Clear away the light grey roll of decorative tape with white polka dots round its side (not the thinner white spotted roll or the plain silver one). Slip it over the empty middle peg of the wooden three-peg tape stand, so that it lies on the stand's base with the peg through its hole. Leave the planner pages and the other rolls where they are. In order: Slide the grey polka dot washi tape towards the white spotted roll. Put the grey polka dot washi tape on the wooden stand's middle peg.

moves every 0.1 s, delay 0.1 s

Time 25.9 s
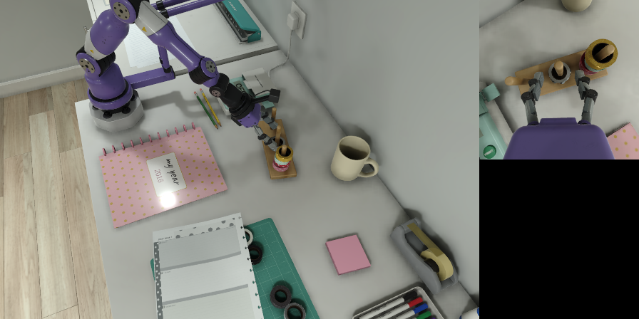C554 R521674400565575493488500401054

R501466500
R501474500
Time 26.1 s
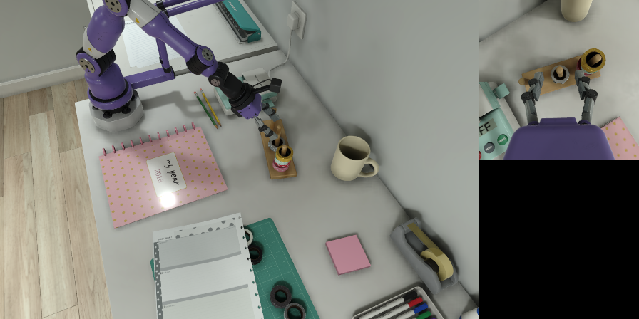C554 R521665400565575492488500401054

R500484500
hold
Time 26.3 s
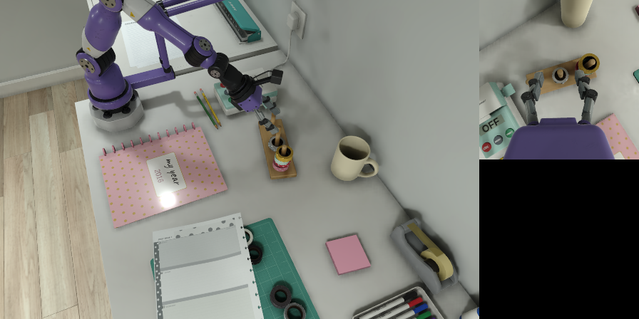C554 R521661400565575493488500401054

hold
hold
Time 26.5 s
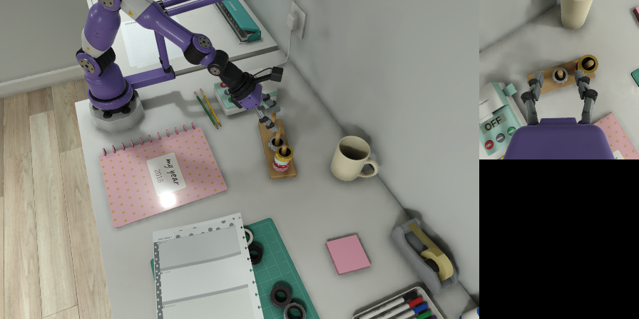C554 R521660400565575493488500401054

hold
hold
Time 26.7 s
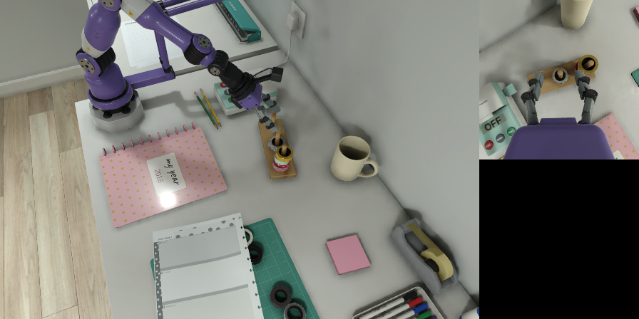C554 R521660400565575493488500401054

hold
hold
